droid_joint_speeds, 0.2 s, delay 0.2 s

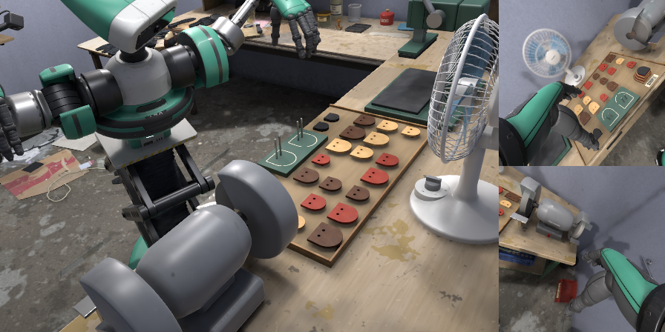R joints 144 78 -77 109 -84 105 -149, 420 -348 289, -1 0 -100, 100 0 -1, 96, tips 15 -12 123, 21 106 124, 4 106 125, -13 107 122, -28 104 102. L joints 34 120 23 118 117 -80 35, 406 286 276, 0 0 -100, -100 0 0, 96, tips 15 12 123, 21 -106 124, 4 -106 125, -13 -107 122, -28 -104 102. Torso joints 155. Base. Camera 1227 -309 637, -72 39 -57, 54 84 -11

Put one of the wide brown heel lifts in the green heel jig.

[0.01, 0.02, 0.01, 0.02, 0.01, 0.01, 0.00, 0.00, 0.000, 0.000, 0.000, 0.000, 0.000, 0.000, 0.000, 0.000, 0.000, 0.000, 0.000, 0.000, 0.000, 0.000, 0.000, 0.04, -0.02, 0.00, 0.02, 0.00, -0.02, 0.01, 0.00, 0.000, 0.000, 0.000, 0.000, 0.000, 0.000, 0.000, 0.000, 0.000, 0.000, 0.000, 0.000, 0.000, 0.000, 0.000, 0.000, 0.174, -0.002, 0.40]
